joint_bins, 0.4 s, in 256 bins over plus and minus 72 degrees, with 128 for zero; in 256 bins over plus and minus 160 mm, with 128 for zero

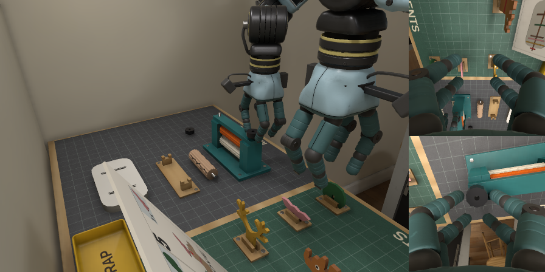R joints 37 31 -70 116 45 -98 152, 337 -68 110, 0 0 -100, 20 -98 0, 32, tips 18 -24 131, 19 24 131, -19 16 129, -19 -16 129. L joints 45 62 -63 133 -114 93 85, 337 202 190, 0 0 -100, 94 33 0, 39, tips 19 28 131, 19 -27 131, -19 -28 131, -19 28 131. Torso joints 815. Base. Camera 534 510 411, -11 -88 -46, -99 14 -3

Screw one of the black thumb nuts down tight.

144 134 115 126 139 139 41 72 128 129 128 128 126 129 128 129 128 128 126 129 128 128 128 128 128 128 128 90 128 128 128 128 128 128 128 128 128 128 128 128 128 128 128 128
